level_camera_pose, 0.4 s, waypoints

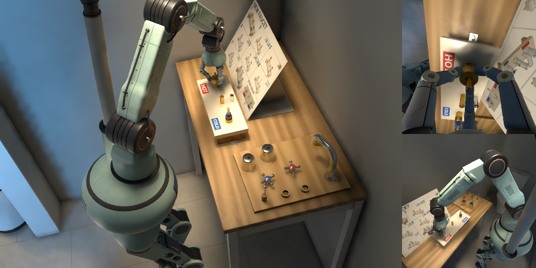R -50 1221 1366, 0 100 0, 99 0 -12, 28, tips 0 -22 146, 20 9 146, -18 13 146. Base. Camera 1323, -7 75 66, 100 9 0
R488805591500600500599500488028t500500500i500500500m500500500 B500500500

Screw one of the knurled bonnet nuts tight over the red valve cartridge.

R488805591499600500578500437014t500519491i474492486m520480486 B499500500
